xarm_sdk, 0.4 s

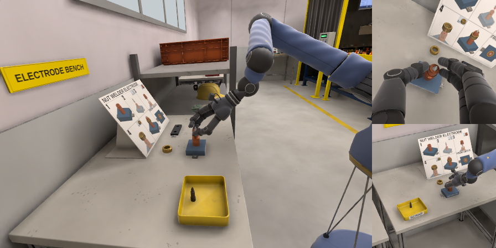R 839 -115 102, 78 -2 -63, 18 -95 26, 21, tips 0 -23 176, 15 18 176, -15 23 178. Base. Camera 813 608 425, 8 -92 -38, -100 -6 -8
arm.set_servo_cartesian([838.6, -114.7, 102.5, 157.2, -47.0, 28.1])
arm.set_gripper_position(119)
arm.move_thumb(0.0, -23.0, 175.7)
arm.move_index(15.2, 18.1, 175.9)
arm.move_middle(-15.2, 23.5, 177.8)
base.move(0.0, 0.0, 0.0)

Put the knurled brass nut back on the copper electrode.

arm.set_servo_cartesian([837.8, -114.6, 110.0, 157.2, -47.1, 28.1])
arm.set_gripper_position(181)
arm.move_thumb(0.0, -28.3, 176.8)
arm.move_index(15.2, 26.3, 177.5)
arm.move_middle(-15.2, 26.7, 177.8)
